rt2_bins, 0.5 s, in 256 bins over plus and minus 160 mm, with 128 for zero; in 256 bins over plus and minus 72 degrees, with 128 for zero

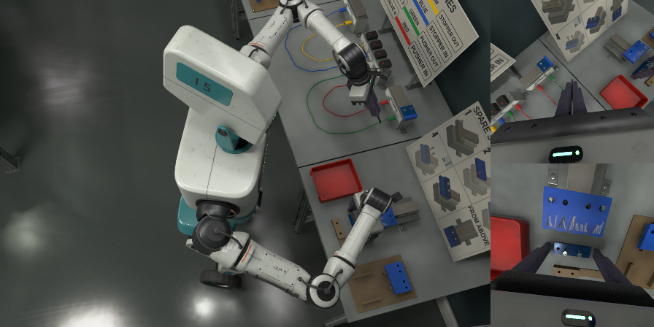R 473 -50 14, 0 0 -100, 41 -91 0, 108. L 469 283 201, 47 -9 -88, -18 -98 0, 4. Base. Camera 205 -489 1432, -9 39 -92, 99 17 -3

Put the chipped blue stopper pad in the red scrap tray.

0 144 138 188 135 113 128 40 128 128 128 128 128 128 254 128 128 128
